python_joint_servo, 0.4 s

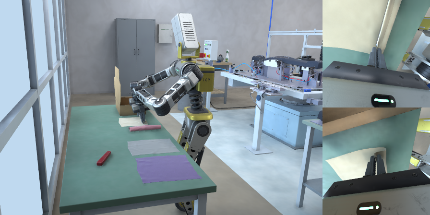R joints 58 31 -74 105 -109 93 -29, 371 -78 30, -12 9 -99, -98 -16 10, 6. L joints 50 32 -66 109 70 -97 -11, 348 78 31, -16 -13 -98, -97 -16 18, 2. Torso joints 454. Base. Camera 424 1893 580, -10 -96 -25, -99 10 2
right.servo_j([1.006, 0.538, -1.294, 1.834, -1.898, 1.619, -0.514])
right.gripper.move(0.006)
left.servo_j([0.872, 0.552, -1.161, 1.907, 1.216, -1.685, -0.189])
left.gripper.move(0.002)
torso.move(0.454)
base.move(0.000, 0.000, 0.000)

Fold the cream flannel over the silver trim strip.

right.servo_j([1.003, 0.519, -1.302, 1.778, -1.906, 1.604, -0.547])
right.gripper.move(0.005)
left.servo_j([0.868, 0.548, -1.164, 1.861, 1.210, -1.666, -0.228])
left.gripper.move(0.003)
